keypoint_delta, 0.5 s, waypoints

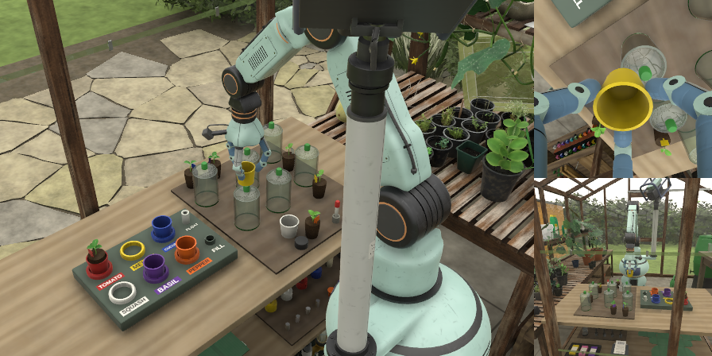R -47 856 1168, 1 100 0, 30 0 95, 45, tips 0 -31 146, 27 15 146, -26 15 146. Base. Camera 1076, 1 60 80, 100 -1 0

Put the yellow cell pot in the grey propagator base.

R321558430504499513494499485t500508498i490494497m511494496
